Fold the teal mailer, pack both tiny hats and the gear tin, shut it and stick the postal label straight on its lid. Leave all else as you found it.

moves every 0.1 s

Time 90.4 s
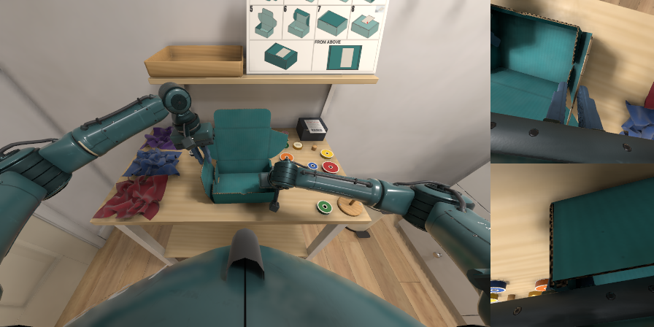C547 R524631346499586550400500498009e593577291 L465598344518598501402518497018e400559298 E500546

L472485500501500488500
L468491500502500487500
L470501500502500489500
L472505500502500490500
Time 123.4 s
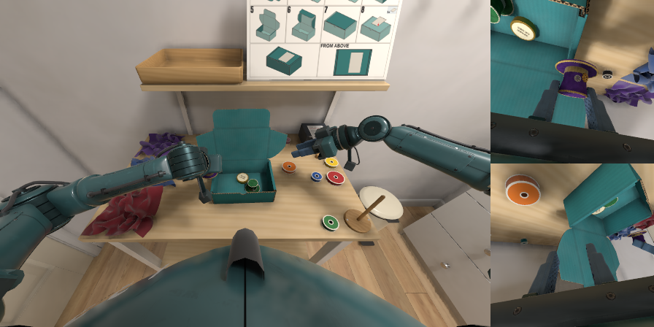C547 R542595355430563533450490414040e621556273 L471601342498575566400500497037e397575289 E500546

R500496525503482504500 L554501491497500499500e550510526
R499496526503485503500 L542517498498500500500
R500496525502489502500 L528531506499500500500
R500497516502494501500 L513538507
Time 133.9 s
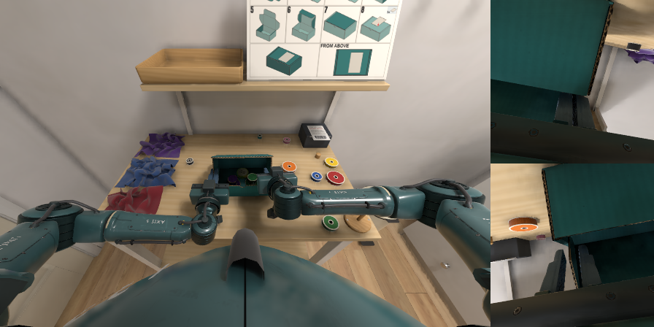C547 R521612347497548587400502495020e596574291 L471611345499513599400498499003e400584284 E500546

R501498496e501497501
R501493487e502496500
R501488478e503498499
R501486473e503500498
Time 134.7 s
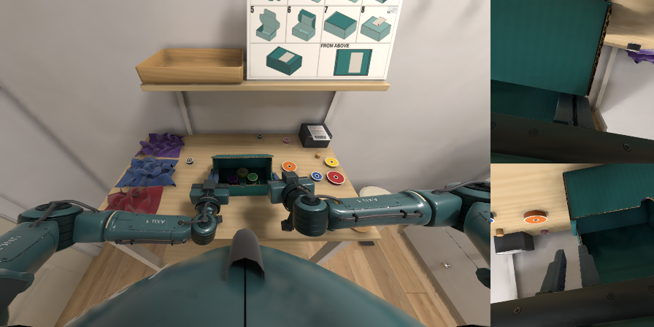C547 R528603335491550586401503489017e607568285 L471611345499513599400498499003e400584284 E500546

R523474514495483498497
R509467520495481498500e529456480
R498465522495481498497e516461491
R486465521496481498500e504467503
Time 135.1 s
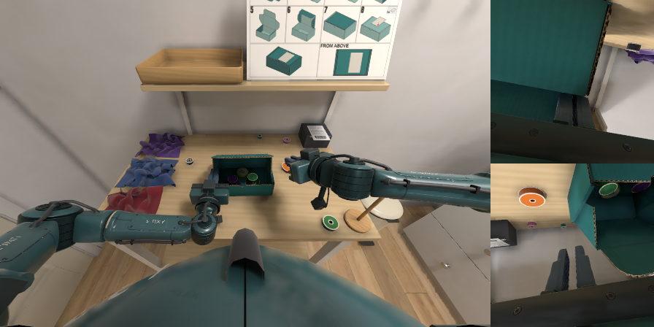C547 R533591342471556578407503463011e619551276 L471611345499513599400498499003e400584284 E500546

R475469514496481498497e495475512
R464480503495481498500e489482519
R457491493495482498497
R453499486495482498500
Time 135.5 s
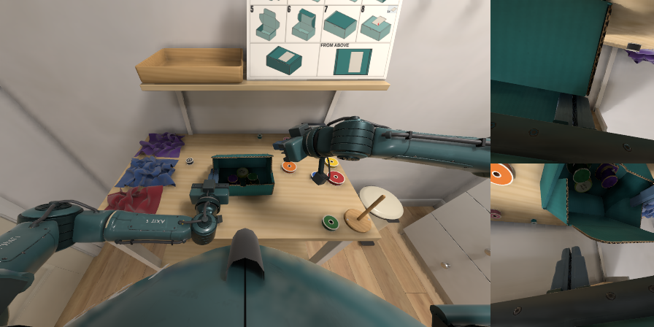C547 R520581344453561564420502440000e615543284 L471611345499513599400498499003e400584284 E500546

R453501484496483499500
R455501485497489499500
R458501487e472501526
R473500492e478500518
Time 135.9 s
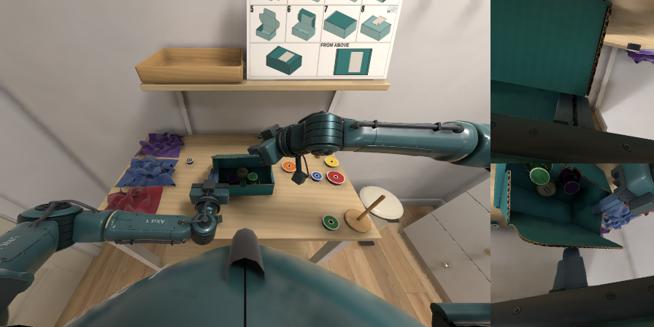C547 R501581338444565552432500427000e604542294 L471611345499513599400498499003e400584284 E500546

R490500497e493501506
hold
hold
R500505496 L500501500499500500490
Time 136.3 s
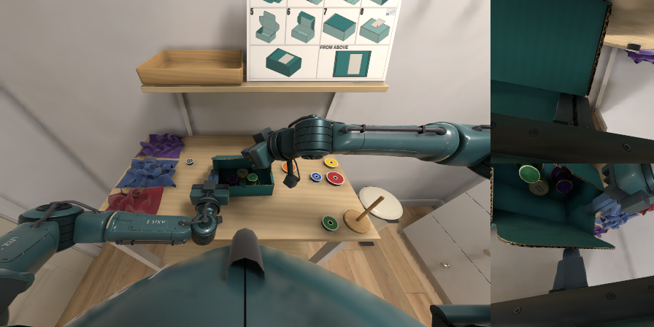C547 R498582337445564553431500427000e602544296 L471612346499513599400498499003e400584284 E500546

R500510491
R501516486
R501520484
R500524486e502514498 L500500501
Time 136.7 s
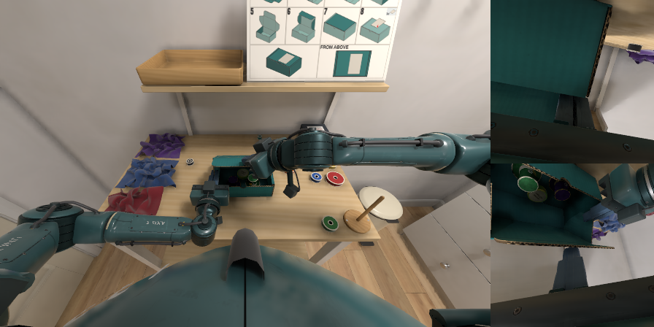C547 R498587333445564553431501428000e603548295 L472612345500512599400498500002e400584284 E500546

R500526489e501514498
R500526495499499500500e500514498
R500525502e500514498
R500524508e498513499
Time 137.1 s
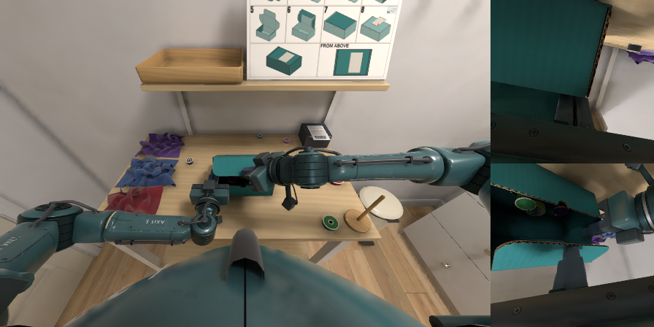C547 R498596331444564553431500427000e603553295 L471611345499513599400498500002e400584284 E500546

R500520509e497509500
R500514508e498504501
hold
R501496498
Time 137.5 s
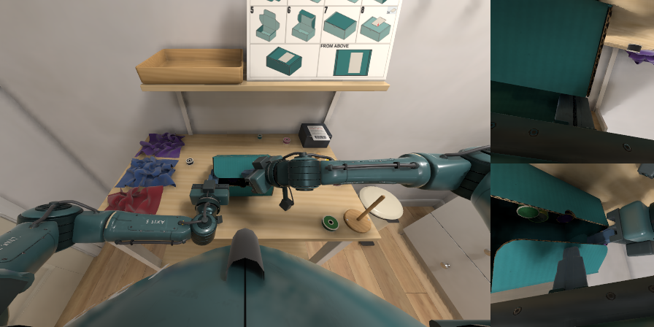C547 R498601334444564553431500427000e602555295 L471611345499513599400498500002e400584284 E500546

R501485494 L499500501499499500518
R501477497
R500477502
R499485503 L501500498
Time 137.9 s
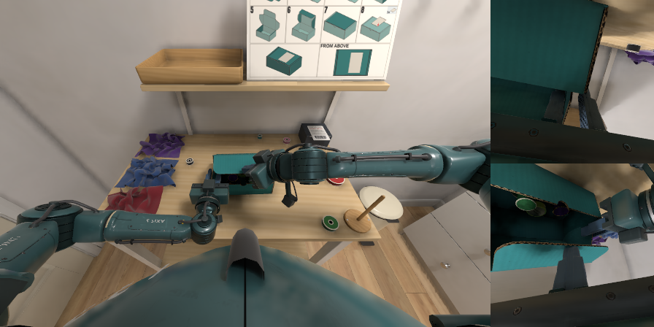C547 R498594333444564553431500427000e603551295 L471611346499514599400498499020e400584284 E500546

R499494502 L501500494
L501498484
L500497475
R500500500 L500496470e498504494
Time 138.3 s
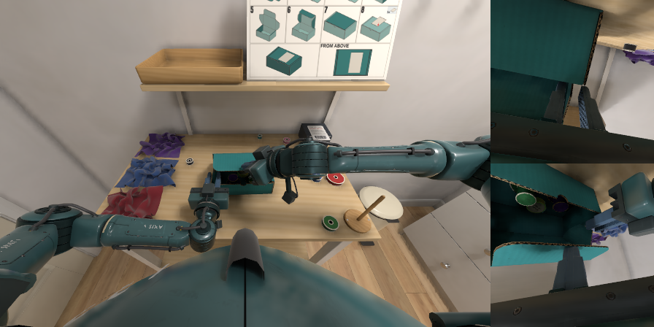C547 R498592333444564553431500427000e602550295 L471610340499514599400498499020e399585282 E500546

L499496471500500501500
L489494482499502501500
L478492494498505502500
L472491502496510504500
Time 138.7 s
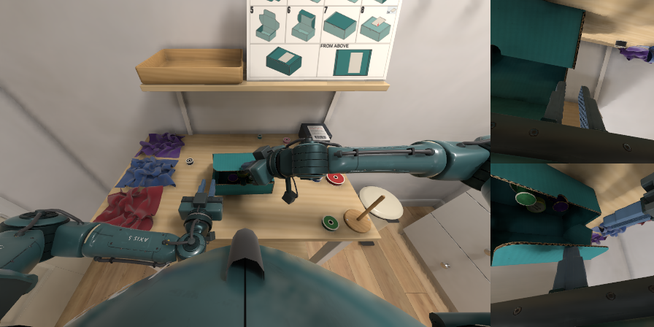C547 R498592333444564553431500427000e603550295 L467608332502516599400497502020e393583279 E500546

L473492505494515506480
L476493511493517506500e459452480
L481495518492517506500
L490498524492516506500
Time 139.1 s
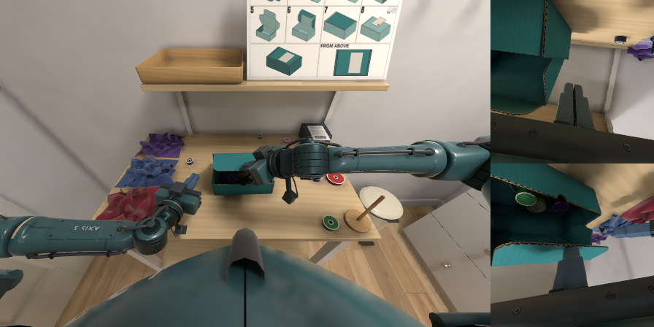C547 R498592333444564553431500427000e603550295 L457605336522526594404490525000e376565271 E500546

L497501528492517506500
L503503530492517506500
L505503530492517506500
L507503529492517506500
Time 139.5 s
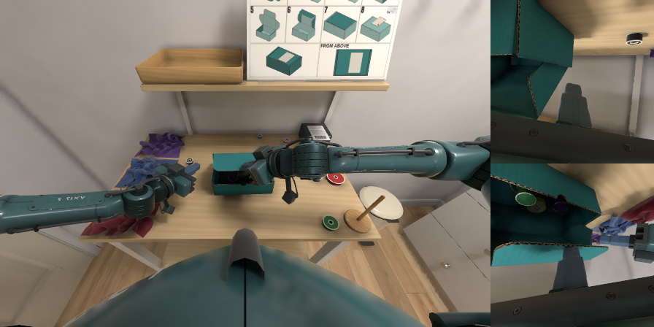C547 R498592333444564553431500427000e603550295 L458606348540538583414486548000e374555271 E500546

L506503529492517506500e509475522
L506503529492517506500e514469528
L507503529492517506500e520463533
L509504528492517506500
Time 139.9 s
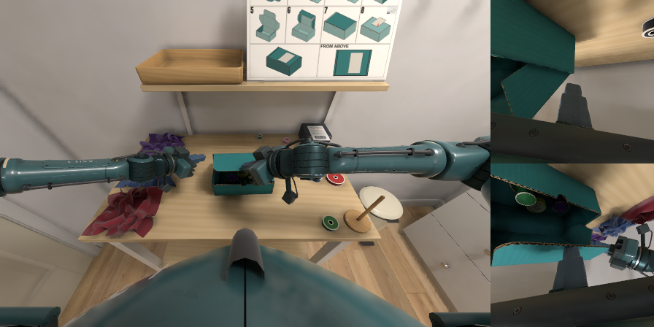C547 R498592333444564553431500427000e603550295 L460608360555551566429486569000e379544282 E500546

L512504527492517506500
L516504524492516506500
L520504521492516506500
L525504516492517507500
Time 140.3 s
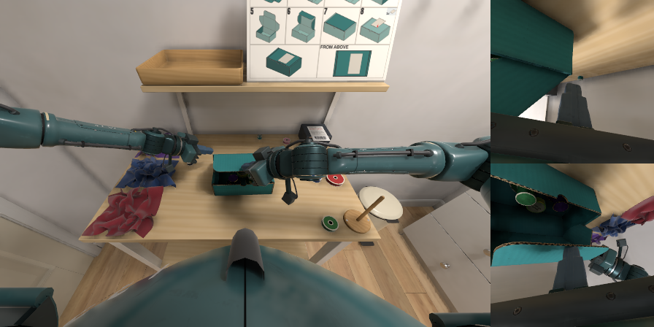C547 R498593333444564553431500427000e603550295 L466610370564562546449490585000e396530297 E500546

L528505512493517507500e546495526
L530505508493517506500e540507521
L530507505492516506500e538513518
L531505505493514506500e536515515
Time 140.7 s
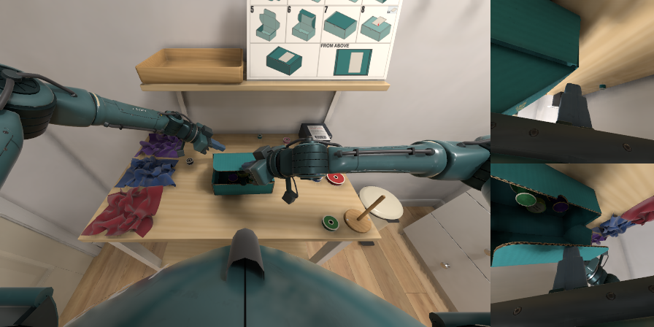C547 R498592333444564553431500427000e603550295 L478611374566571522472496596000e414529307 E500546

L531506505494512505500e533520511
L530506507e528523510
L528505508e522520507
L518502505500500500500e513510503
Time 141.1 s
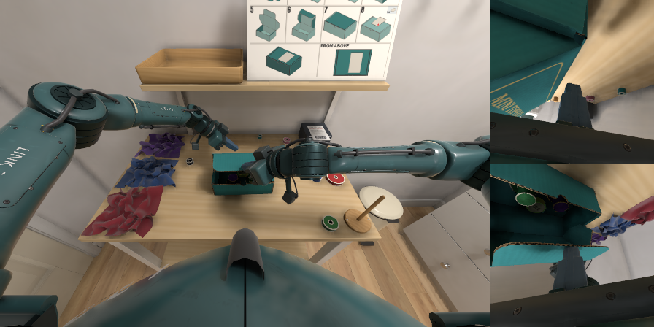C547 R498592333444564553431500427000e603550295 L491614377565575511483500599000e426538311 E500546

Le504504501
hold
hold
hold
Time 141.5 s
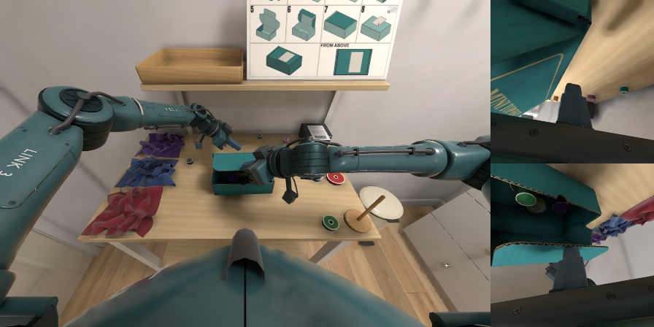C547 R498592333444564553431500427000e603549295 L492614377565575511483500599000e427539311 E500546

hold
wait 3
R500496505 L500504497
R500492509500501500500 L500508495500500499500
R499492508 L500509491e490506499
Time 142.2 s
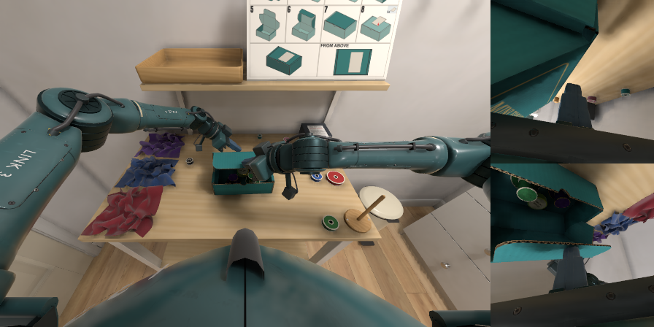C547 R498590336445564553431500428000e602548295 L492615376566575511483500599000e426539311 E500546

R499498503 L500506490e488503498
R500505500 L500504491
R501510499 L501503494
R501513500 L500502497
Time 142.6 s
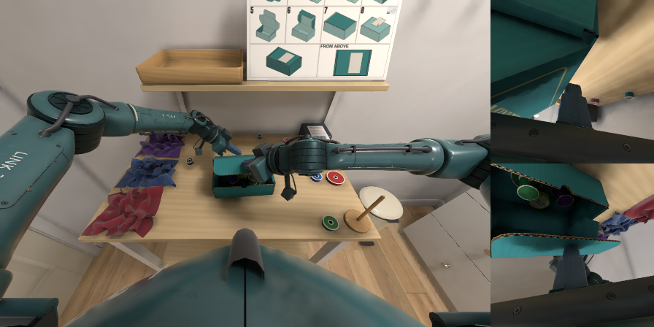C547 R498592336445564553431500428000e602549296 L492617373565575511483500599000e423540310 E500546

R500513501
R500514502 L500500499
R500513503
R500511505e498503501
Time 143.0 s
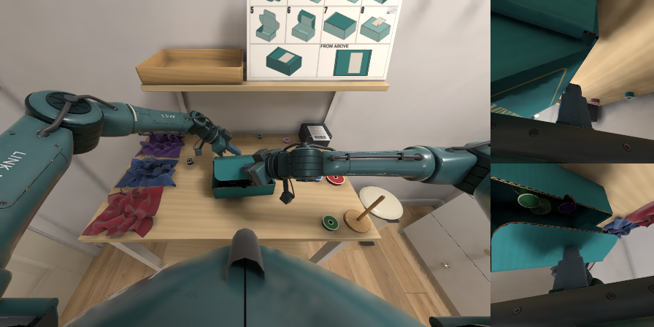C547 R498597336445564553431500428000e602553295 L492617373566575511483500599000e423540310 E500546

R500510507e498500502
R500509509
R500508509500500500500
R500505507
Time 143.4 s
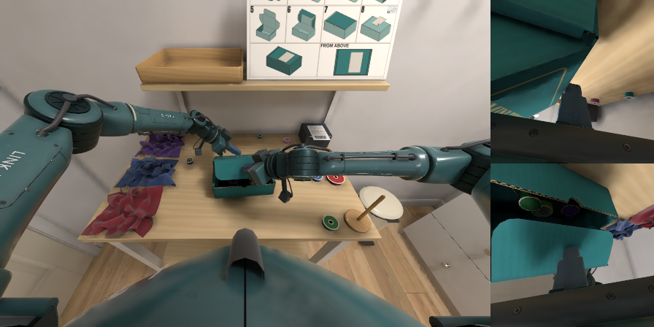C547 R498600339444564553431500427000e601553296 L492617373566575511483500599000e423539310 E500546

R500503504
hold
hold
R500506500500498499500
R501510498500497499500
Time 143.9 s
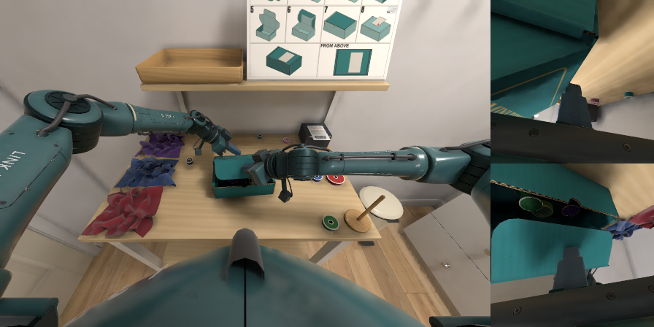C547 R498600339444564552432500427000e601553296 L492617373565575512483500599000e423539310 E500546

R501515498500498500500
R501517498
R501518498
R500517499
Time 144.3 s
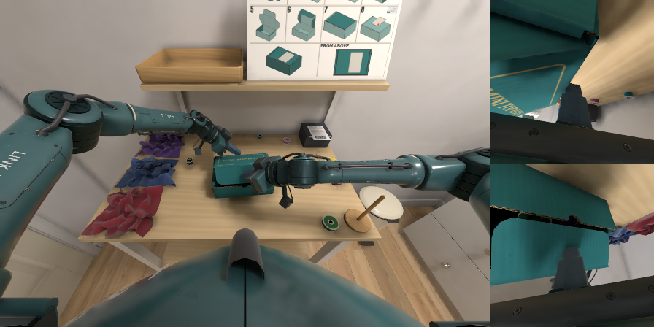C547 R498606337442564551434500425000e602557294 L492617373565575512483500599000e422539310 E500546

R500516499
R500514498
R501513497
R500511498
